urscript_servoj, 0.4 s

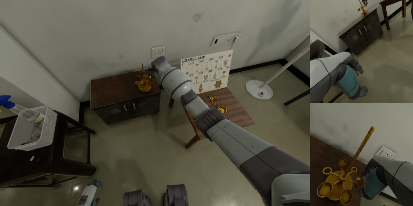R joints 73 11 -33 68 14 -59 25, 930 -68 514, 1 4 -100, 100 7 2, 14, tips 22 34 153, 23 81 155, 9 55 82. L joints -22 15 9 116 21 -23 -4, 200 339 336, -1 0 -100, -100 0 1, 45, tips 21 -25 153, 30 -91 154, 6 -91 154. Torso joints 281. Base. Head -7 58. Camera 246 -8 1215, 52 -6 -85, -12 -99 0
servoj([1.2724, 0.1916, -0.5845, 1.1824, 0.2490, -1.0304, 0.4439]) # right
rq_move(226) # right
set_thumb([0.022, 0.034, 0.153]) # right
set_index([0.023, 0.081, 0.155]) # right
set_middle([0.009, 0.055, 0.082]) # right
servoj([-0.3858, 0.2532, 0.1605, 2.0249, 0.3664, -0.3967, -0.0748]) # left
rq_move(158) # left
set_thumb([0.021, -0.025, 0.153]) # left
set_index([0.030, -0.091, 0.154]) # left
set_middle([0.006, -0.091, 0.154]) # left
set_torso([0.281])
set_base([0.000, 0.000, 0.0000])
set_head([-0.1216, 1.0139])

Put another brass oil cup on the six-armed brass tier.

servoj([1.2692, 0.1889, -0.5852, 1.1742, 0.2444, -1.0194, 0.4449]) # right
rq_move(255) # right
set_thumb([0.023, 0.038, 0.152]) # right
set_index([0.024, 0.076, 0.154]) # right
set_middle([0.009, 0.055, 0.081]) # right
rq_move(157) # left
set_base([0.000, 0.000, 0.0001])
set_head([-0.1188, 1.0139])
